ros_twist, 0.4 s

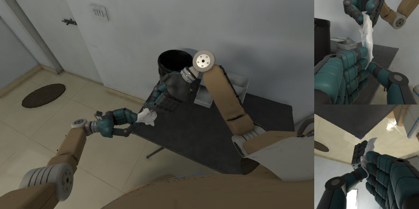R 428 -143 992, 6 68 -73, -100 9 0, 0, tips 0 -12 180, 43 9 184, 14 9 184, -14 9 184, -43 9 184. L 441 -38 866, -24 -97 1, -97 24 7, 0, tips 0 14 181, 43 -8 184, 14 -8 184, -14 -7 184, -43 -7 184. Camera 88 -27 1488, 55 -20 -81, -35 -94 0

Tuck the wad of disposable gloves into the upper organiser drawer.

right_twist: {linear: {x: 0.001, y: -0.008, z: 0.010}, angular: {x: 0.04, y: -0.01, z: -0.02}}
right_gripper: {position: 0.000}
right_thumb: {thumb_x: 0.000, thumb_y: 0.000, thumb_z: 0.000}
right_index: {index_x: 0.000, index_y: 0.000, index_z: 0.000}
right_middle: {middle_x: 0.000, middle_y: 0.000, middle_z: 0.000}
right_ring: {ring_x: 0.000, ring_y: 0.000, ring_z: 0.000}
right_little: {little_x: 0.000, little_y: 0.000, little_z: 0.000}
left_twist: {linear: {x: 0.000, y: 0.000, z: 0.000}, angular: {x: 0.00, y: 0.00, z: 0.00}}
left_gripper: {position: 0.000}
left_thumb: {thumb_x: 0.000, thumb_y: 0.000, thumb_z: 0.000}
left_index: {index_x: 0.000, index_y: 0.000, index_z: 0.000}
left_middle: {middle_x: 0.000, middle_y: 0.000, middle_z: 0.000}
left_ring: {ring_x: 0.000, ring_y: 0.000, ring_z: 0.000}
left_little: {little_x: 0.000, little_y: 0.000, little_z: 0.000}
